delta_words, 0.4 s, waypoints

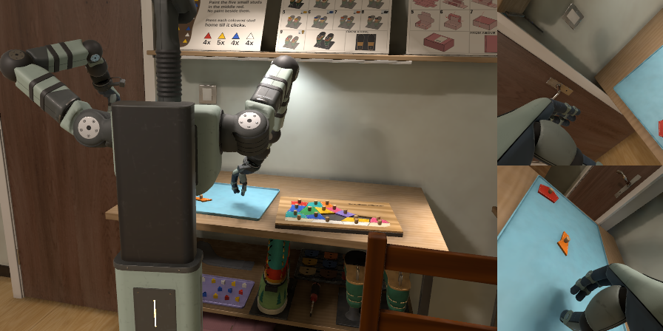R -25 522 1544, 0 100 0, -62 0 78, 23, tips 13 22 105, 20 57 106, 6 57 106, -9 34 55. L -480 248 1572, 0 100 0, -6 0 -100, 81, tips 13 10 103, 18 -89 104, 3 -89 105, -11 -90 102. Base. Camera 1364, 0 26 96, 100 -2 0

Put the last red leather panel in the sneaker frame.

R left 153 away 29 ccw 12 open 1t500500500i500500500m500500500r500500500 L left 1 B500500500
